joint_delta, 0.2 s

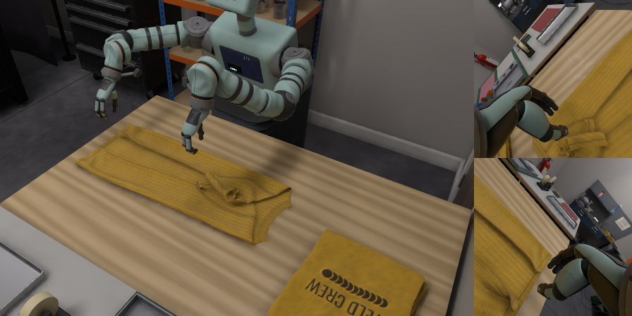R joints 90 61 -47 96 94 -99 76, 653 -185 127, 0 0 -100, 99 11 0, 30, tips 13 18 104, 18 61 105, 3 61 105. L joints 100 45 -29 63 111 -144 89, 673 224 205, -29 -3 -96, -95 -10 29, 30, tips 13 -18 105, 18 -61 105, 3 -61 105. Torso joints 111. Base. Camera 1343 855 923, -62 -45 -65, -60 80 1

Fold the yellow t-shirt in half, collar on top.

R510489489513502488530499t500500500i500501500m500500500 L500499500499499500499500t500501500i500499500m500500500 B506486500
